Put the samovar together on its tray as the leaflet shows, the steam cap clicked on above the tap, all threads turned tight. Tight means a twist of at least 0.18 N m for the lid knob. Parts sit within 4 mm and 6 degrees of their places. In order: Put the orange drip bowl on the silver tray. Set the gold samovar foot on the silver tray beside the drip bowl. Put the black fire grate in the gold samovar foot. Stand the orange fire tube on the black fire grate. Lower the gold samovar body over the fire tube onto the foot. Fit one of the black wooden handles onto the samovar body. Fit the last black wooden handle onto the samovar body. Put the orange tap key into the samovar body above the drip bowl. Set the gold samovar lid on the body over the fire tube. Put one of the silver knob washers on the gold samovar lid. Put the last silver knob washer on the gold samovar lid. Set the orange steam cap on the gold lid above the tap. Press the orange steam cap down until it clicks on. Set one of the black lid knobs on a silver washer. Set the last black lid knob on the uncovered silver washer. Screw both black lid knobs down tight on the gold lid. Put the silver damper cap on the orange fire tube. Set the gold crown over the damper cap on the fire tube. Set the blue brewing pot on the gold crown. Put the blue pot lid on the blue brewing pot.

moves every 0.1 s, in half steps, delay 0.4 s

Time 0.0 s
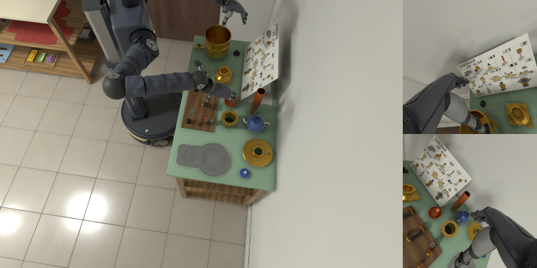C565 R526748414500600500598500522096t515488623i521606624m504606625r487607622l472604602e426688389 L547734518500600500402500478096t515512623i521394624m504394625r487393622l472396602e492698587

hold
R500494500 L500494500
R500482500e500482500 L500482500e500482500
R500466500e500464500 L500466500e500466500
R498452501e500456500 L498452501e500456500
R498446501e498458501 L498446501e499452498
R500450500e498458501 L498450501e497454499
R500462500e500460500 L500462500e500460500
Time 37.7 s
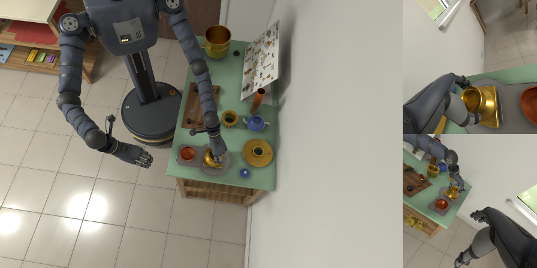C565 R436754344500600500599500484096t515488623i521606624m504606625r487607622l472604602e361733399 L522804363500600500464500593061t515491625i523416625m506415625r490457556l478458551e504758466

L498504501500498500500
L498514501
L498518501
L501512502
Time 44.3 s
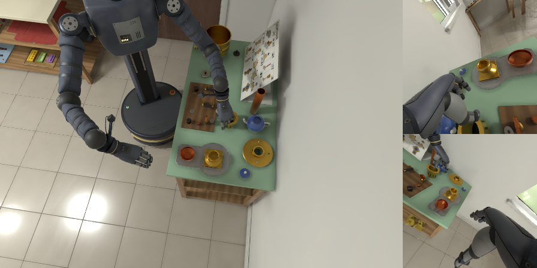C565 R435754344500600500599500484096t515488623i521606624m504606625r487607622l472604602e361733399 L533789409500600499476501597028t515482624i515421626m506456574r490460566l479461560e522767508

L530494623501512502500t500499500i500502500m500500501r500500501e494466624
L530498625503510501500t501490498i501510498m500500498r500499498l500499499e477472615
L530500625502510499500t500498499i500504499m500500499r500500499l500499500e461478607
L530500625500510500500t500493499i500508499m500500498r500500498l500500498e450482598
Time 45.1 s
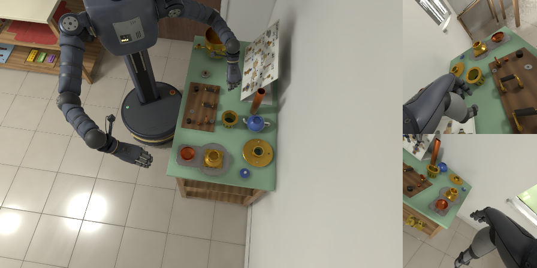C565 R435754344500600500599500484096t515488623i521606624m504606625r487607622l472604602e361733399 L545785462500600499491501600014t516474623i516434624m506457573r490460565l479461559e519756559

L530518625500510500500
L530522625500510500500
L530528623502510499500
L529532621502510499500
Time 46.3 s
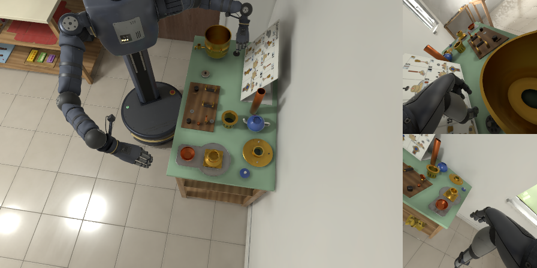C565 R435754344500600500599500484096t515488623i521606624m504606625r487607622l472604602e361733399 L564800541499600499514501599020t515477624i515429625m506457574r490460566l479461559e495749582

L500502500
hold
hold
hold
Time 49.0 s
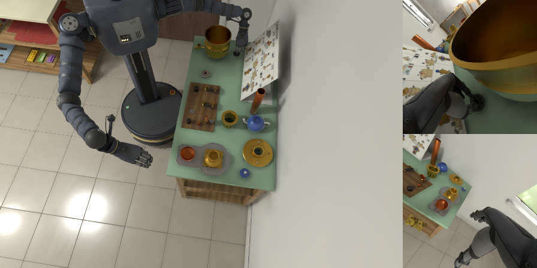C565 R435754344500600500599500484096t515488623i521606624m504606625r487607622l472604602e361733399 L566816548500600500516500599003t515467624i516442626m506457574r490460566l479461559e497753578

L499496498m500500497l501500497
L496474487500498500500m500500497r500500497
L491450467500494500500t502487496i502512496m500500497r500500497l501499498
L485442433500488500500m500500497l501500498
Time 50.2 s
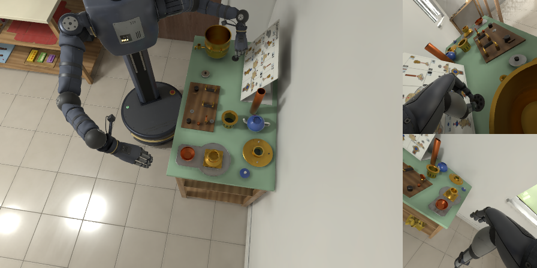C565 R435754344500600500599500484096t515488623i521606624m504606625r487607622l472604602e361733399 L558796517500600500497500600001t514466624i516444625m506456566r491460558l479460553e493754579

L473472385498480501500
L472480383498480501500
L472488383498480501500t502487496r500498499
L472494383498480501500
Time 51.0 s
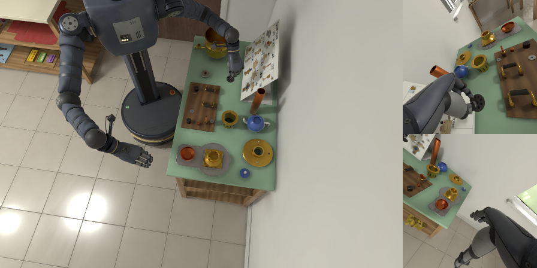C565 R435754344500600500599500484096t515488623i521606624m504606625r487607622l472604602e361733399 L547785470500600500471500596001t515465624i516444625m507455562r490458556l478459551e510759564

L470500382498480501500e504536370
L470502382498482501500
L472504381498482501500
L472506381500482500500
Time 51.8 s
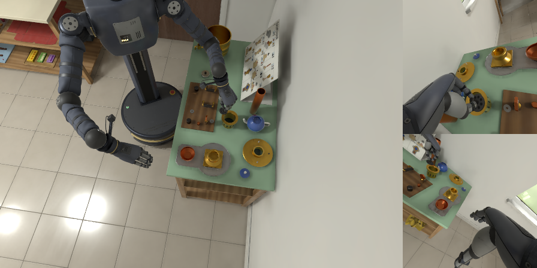C565 R435754344500600500599500484096t515488623i521606624m504606625r487607622l472604602e361733399 L535785418499600500445499583001t515465624i516444625m507455562r490457556l478459551e520769516

L472516383500482500500
L470516383498482501500e465452398
L472518389497482499500t503487496e469442405
L482528418497486499500
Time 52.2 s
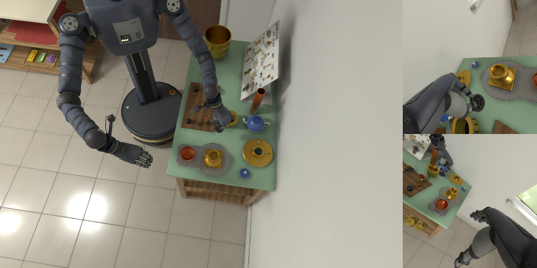C565 R435754344500600500599500484096t515488623i521606624m504606625r487607622l472604602e361733399 L528788389500600501432499573001t515465624i516444625m507455562r490457556l478459551e509768483

L488536449498492501500
L495528478
L498512494
L500504500
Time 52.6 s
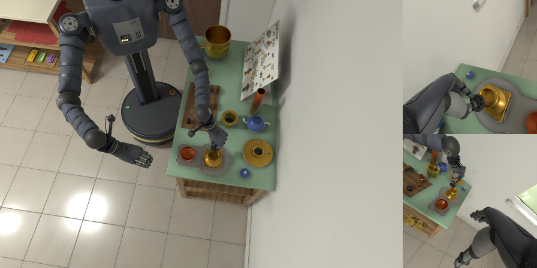C565 R435754344500600500599500484096t515488623i521606624m504606625r487607622l472604602e361733399 L523791368500600500424500565001t515465624i516444625m507455562r490457556l478459551e504759466

hold
hold
hold
hold
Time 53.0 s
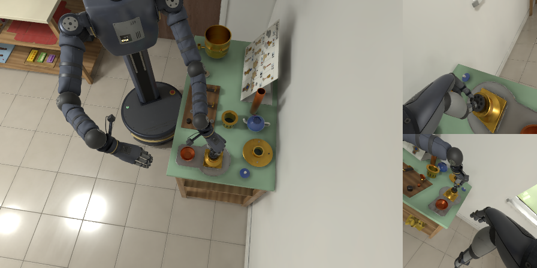C565 R435754344500600500599500484096t515488623i521606624m504606625r487607622l472604602e361733399 L522796363500600500423500563001t515465624i516444625m507455562r490457556l478459551e499755460

L501502504497498497500
L502506506494498494500
L499514504496500495500
L501520502
L500526500
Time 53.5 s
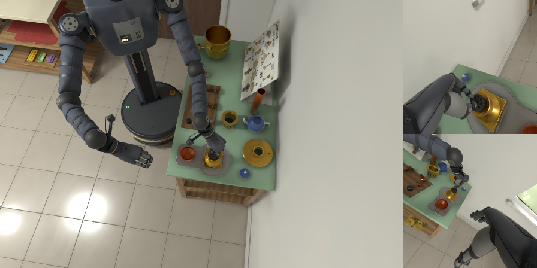C565 R435754344500600500599500484096t515488623i521606624m504606625r487607622l472604602e361733399 L522796363500600499423501563001t515465624i516444625m507455562r490457556l478459551e499755460

L500530500
L498524501
L498516501
L500508500
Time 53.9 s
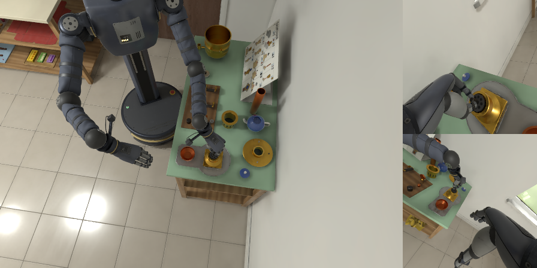C565 R435754344500600500599500484096t515488623i521606624m504606625r487607622l472604602e361733399 L522799364503600497422504563001t515465624i516444625m507455562r490457556l478459551e499757462

hold
hold
Lt502490497i502510497
Lt501497499i501503499
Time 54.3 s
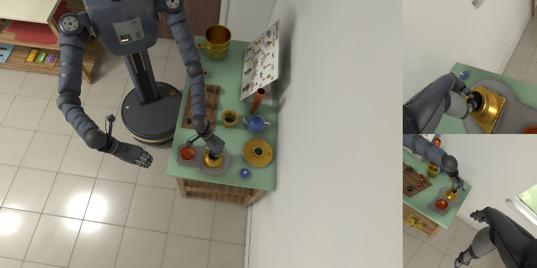C565 R435754344500600500599500484096t515488623i521606624m504606625r487607622l472604602e361733399 L522804364503600497422504563001t515465624i516444625m507455562r490457556l478459551e498758462

Lt500501500i500499500
Lt500502500i499498500
Lt500503500i499497500
Lt500504500i499496500
Lt500505500i499493500m500501505r500502504l500500503
Lt500503500m500501504r500501503l500501503
Lm500501508r500502507l501502506
Lm500500505r500500504
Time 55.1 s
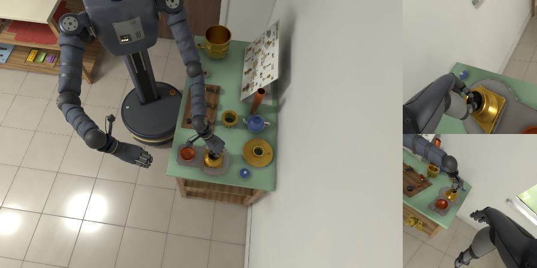C565 R435754344500600500599500484096t515488623i521606624m504606625r487607622l472604602e361733399 L522804364503600497422504563005t515468624i516441626m507455562r490457556l478459551e498758462

Lr500500504l500500503
Lm500500502r500500502l500500502
L501494502m500500502r500500502l500500502
L502468512500504500500
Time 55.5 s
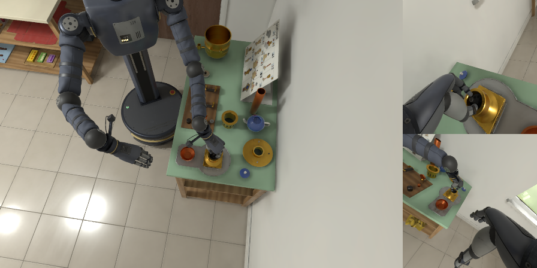C565 R435754344500600500599500484096t515488623i521606624m504606625r487607622l472604602e361733399 L522804364503600497422504563011t515472624i515435626m507456567r490458560l478460555e498758462

L507440529500512500500m499500502r500501501
L515432560501524502500m499500502r500501501
L519436591503534501500e568528587
L517438604503538501500m500500501e573520596
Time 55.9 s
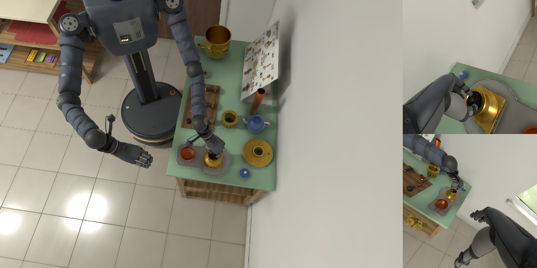C565 R435754344500600500599500484096t515488623i521606624m504606625r487607622l472604602e361733399 L522803364503600497423504563012t515472624i515434626m507456572r490459564l478461559e499759463

L509438604503540501500r500500501
L495440594503538501500
L484444581503534501500
L476450569503530503500
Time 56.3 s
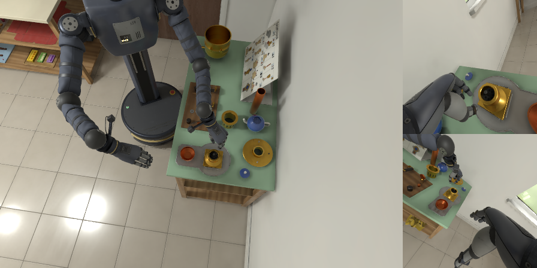C565 R435754344500600500599500484096t515488623i521606624m504606625r487607622l472604602e361733399 L525791376503600497433504574011t515472624i515434626m506457574r490460565l478461559e508763474

L470452562503528503500
L453446564503532501500
L438438569503538501500
L422436565503540501500
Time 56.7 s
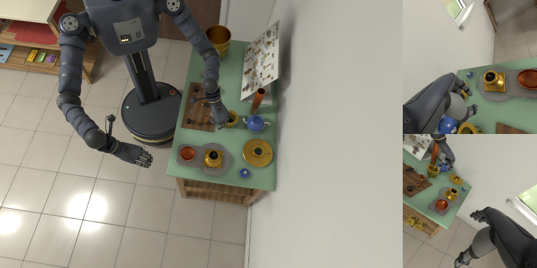C565 R435754344500600500599500484096t515488623i521606624m504606625r487607622l472604602e361733399 L524776398502600497458503591011t515472624i515434626m506457574r490460566l479461559e521764494

L416440559503538501500
L425450548504534501500
L440460534505528503500e514480485
L464476518503516503500e514482491
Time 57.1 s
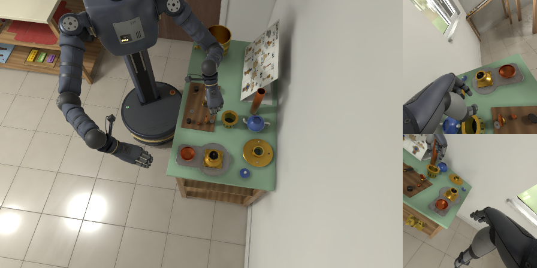C565 R435754344500600500599500484096t515488623i521606624m504606625r487607622l472604602e361733399 L513764412501600498483502598011t515472624i515434626m506457574r490460566l479461559e526762500

hold
hold
hold
hold
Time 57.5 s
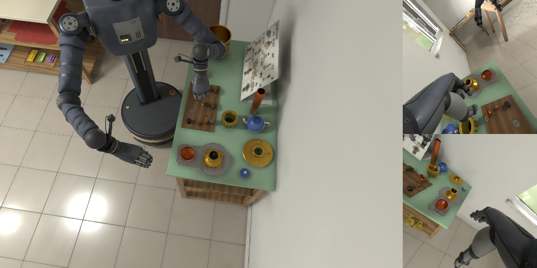C565 R435754344500600500599500484096t515488623i521606624m504606625r487607622l472604602e361733399 L499755421501600500504500600011t515472624i515434626m506457574r490460566l479461559e528759498

hold
B500500496
B500500486
B500500472
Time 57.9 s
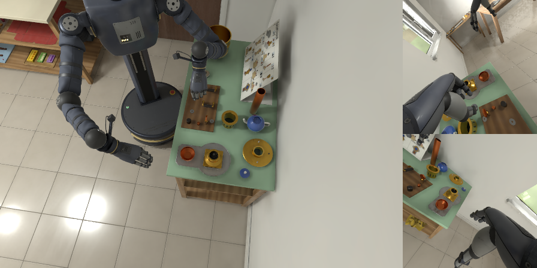C565 R435754344500600500599500484096t515488623i521606624m504606625r487607622l472604602e361733399 L498754422500600500506500600011t515472624i515434626m506457574r490460566l479461559e528758498

R496500499 B500500458
L495500497 B500500446
R496500499 B500500436
R496500501 B500500430
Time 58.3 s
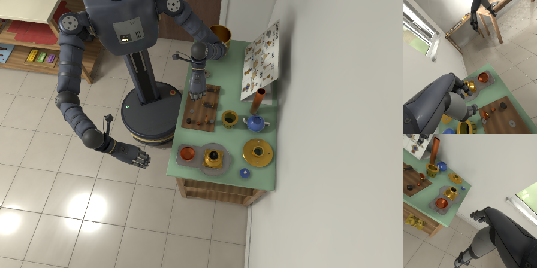C565 R429754343500600500598500480096t515488623i521606624m504606625r487607622l472604602e356733401 L494754418500600500510500600011t515472624i515434626m506457574r490460566l479461559e528758493

L498498501 B500500427
B500500427
B500500429
B500500435
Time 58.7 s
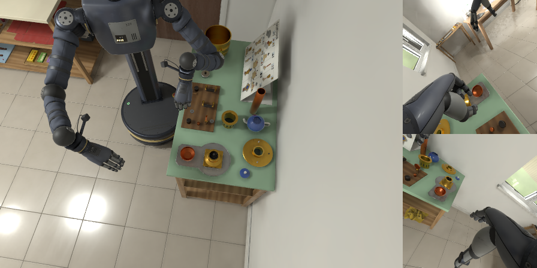C565 R397754342500600500593500463096t515488623i521606624m504606625r487607622l472604602e336733413 L475754404500600500528500596011t515472624i515434626m506457574r490460566l479461559e522758472

B500500444
L503500501 B500500455
R504498499 B500500468
B500500482
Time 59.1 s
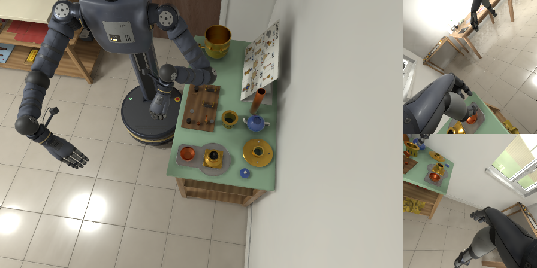C565 R364754348500600500584500446096t515488623i521606624m504606625r487607622l472604602e321733426 L453754394500600501546500589011t515472624i515434626m506457574r490460566l479461559e513758454

R504500499 L504500501 B502500494
R506500498 B508500500
B516500501
L501502496500500500500 B526500501
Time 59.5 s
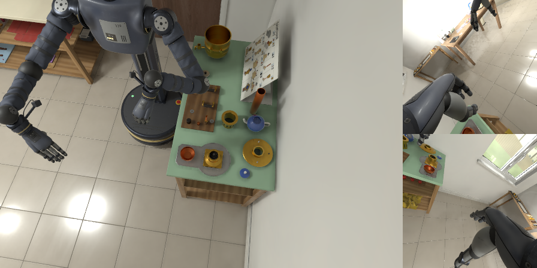C565 R344754355500600500576500435096t515488623i521606624m504606625r487607622l472604602e309733441 L437754390500600500557500582011t515472624i515434626m506457574r490460566l479461559e503758439

B535500500
B543500500
B549500500
L499502498 B555500500
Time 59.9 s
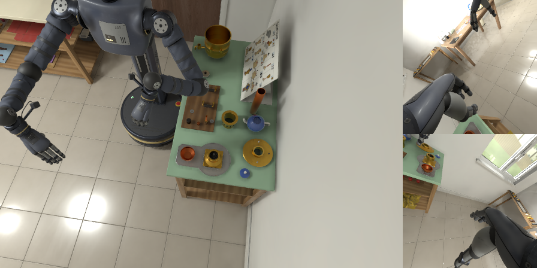C565 R344753351500600500576500435096t515488623i521606624m504606625r487607622l472604602e308733437 L437753386500600500557500582011t515472624i515434626m506457574r490460566l479461559e503758436

B561500500
B565500500
B568500500
B569500500
